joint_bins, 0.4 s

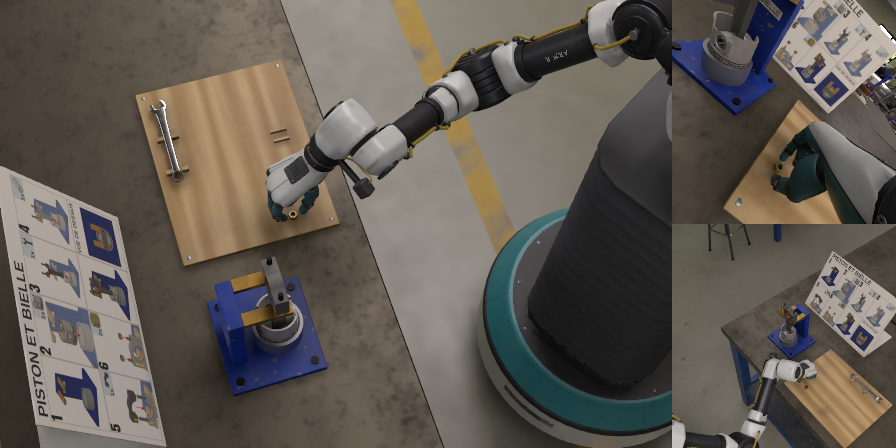R joints 25 37 94 23 -78 23, 540 -477 16, 0 0 -100, 93 -38 0, 11, tips 15 28 125, 15 65 125, 6 43 74, -10 40 66, -21 39 59. Torso joints 271. Base. Camera 1172 132 1751, -34 -28 -90, -67 74 3

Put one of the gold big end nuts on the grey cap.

128 128 128 128 128 128 8 128 133 129 128 124 129 128 128 128 128 128 128 128 128 128 128 128 128 128
